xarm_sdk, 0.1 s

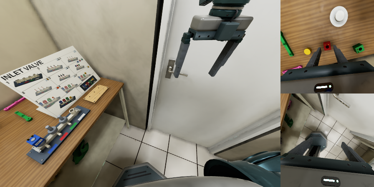R 391 -267 316, 0 0 -100, -12 -99 0, 128. L 405 801 63, 0 0 -100, -78 62 0, 54. Base. Camera 132 -12 513, 69 -12 -72, -18 -98 0
right.set_servo_cartesian([391.2, -266.8, 315.6, 179.8, -0.1, -6.9])
right.set_gripper_position(850)
left.set_servo_cartesian([405.3, 801.0, 63.0, -179.8, 0.1, -128.4])
left.set_gripper_position(360)
base.move(0.0, 0.0, 0.0)

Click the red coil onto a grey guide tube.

right.set_servo_cartesian([391.2, -266.7, 315.6, 179.9, -0.1, -6.9])
left.set_servo_cartesian([405.1, 801.1, 39.2, -179.8, 0.1, -128.4])
base.move(-0.2, -0.1, 0.0)
